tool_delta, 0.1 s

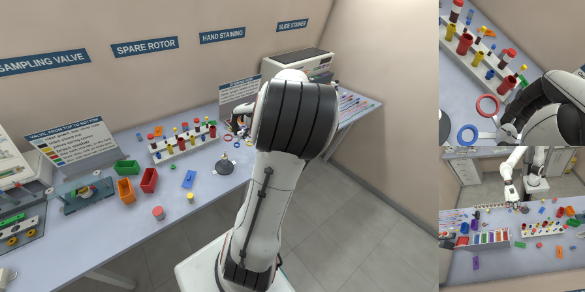R 108 548 645, 0 100 0, -69 0 72, 24, tips 22 43 176, 35 88 178, 8 87 178, -14 59 80, -31 59 73. Base. Head -32 45. Camera 702, 0 70 71, 100 0 0

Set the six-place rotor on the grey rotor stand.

R552495482500500510485t502529490i497485495m500485494r500501500l500500500 B500500500
